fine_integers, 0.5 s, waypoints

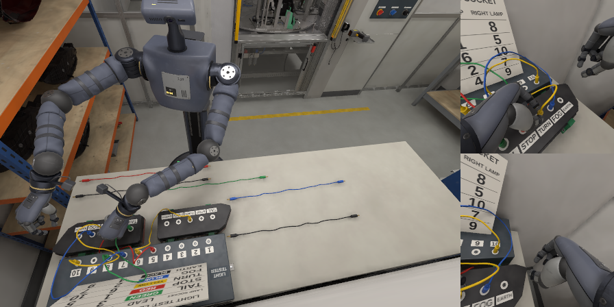R 753 -238 189, 21 4 -98, 94 -27 19, 6, tips 15 32 124, 16 63 125, 7 43 74, -10 40 66, -21 39 59. L 707 -114 113, -4 -64 -77, -100 0 6, 1, tips 11 -35 125, 16 -57 127, 6 -45 62, -10 -43 56, -22 -42 51. Base. Camera 866 344 908, -60 -6 -79, -18 98 6
75255,-23847,18929,24115,18383,2945,635,1500,3161,12430,1568,6258,12524,664,4333,7410,-1006,4028,6593,-2139,3862,5925,70736,-11418,11280,18212,-17802,6003,88,1131,-3542,12501,1572,-5714,12658,649,-4545,6243,-1046,-4260,5582,-2206,-4182,5058,0,0,0

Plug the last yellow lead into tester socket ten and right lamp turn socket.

75282,-23861,18895,24136,18352,2921,667,1491,3164,12433,1585,6291,12597,660,4334,7421,-1012,4062,6560,-2113,3864,5929,70705,-11430,10945,18221,-17785,5972,0,1659,-5473,11859,1886,-3883,11989,605,-4473,6313,-1068,-4275,5571,-2120,-4107,5112,-3,0,1
